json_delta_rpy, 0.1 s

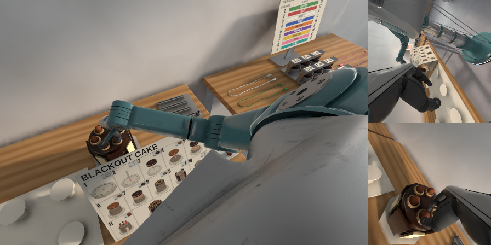R 512 -161 1032, 0 0 -100, 100 2 0, 8, tips 15 30 124, 15 62 126, 7 45 63. L 289 501 1122, 48 -10 -87, 17 98 -2, 24, tips 15 -20 124, 15 -74 126, 7 -43 74. Base. Head -48 52. Camera 66 -56 1608, 41 -46 -79, -74 -67 0

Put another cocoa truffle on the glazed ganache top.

{"right": {"grip": 0.10, "index": {"index_x": 0.1, "index_y": 1.4, "index_z": 0.2}}}
